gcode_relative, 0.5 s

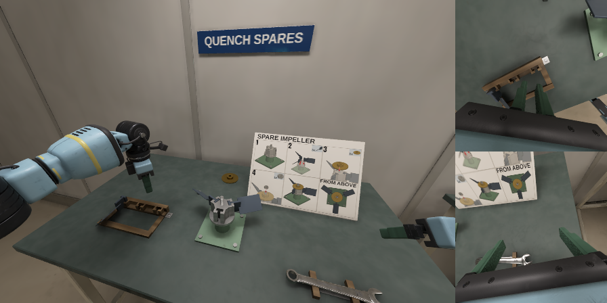R 488 -376 184, 57 0 -82, 0 -100 0, 110. L 629 356 133, -1 -1 -100, -74 -67 1, 18. Base. Head 7 27. Camera 197 12 520, 88 11 -45, 12 -99 0

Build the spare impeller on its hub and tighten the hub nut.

T2 G91 G1 X1.0 Y104.6 Z-28.8 A0.1 B-0.2 C34.0 S17.5
